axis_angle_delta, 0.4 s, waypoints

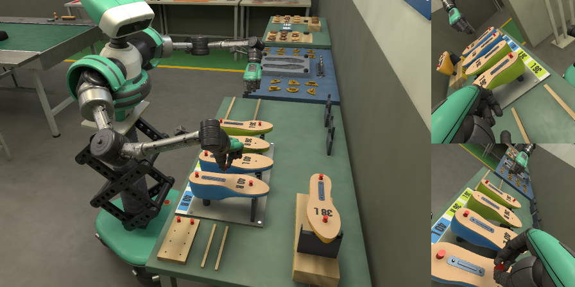R 538 -367 194, 2 7 -100, 19 98 8, 3, tips 15 38 124, 23 57 126, 6 56 125, -10 42 56, -22 41 51. L 530 196 169, -1 1 -100, 1 100 1, 13, tips 17 -27 107, 17 -66 108, 6 -43 74, -10 -40 66, -22 -39 59. Base. Camera 700 -1124 802, -20 80 -56, 97 22 -3

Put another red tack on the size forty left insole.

right position: 5.1 7.8 2.6; rotation: 0.04 -0.02 -1.00 6.0; gripper: 0.0; thumb: 0.1 1.1 -0.4; index: -0.1 -0.6 -0.2; middle: 0.0 -0.3 -0.1; ring: 0.1 0.0 0.0; little: 0.0 0.0 0.0
left position: 0.0 0.0 0.0; gripper: 1.3; thumb: 0.1 0.0 0.0; index: 0.0 0.0 0.0; middle: 0.0 0.0 0.0; ring: 0.0 0.0 0.0; little: 0.1 -0.1 0.0
base: 0.0 0.1 0.0
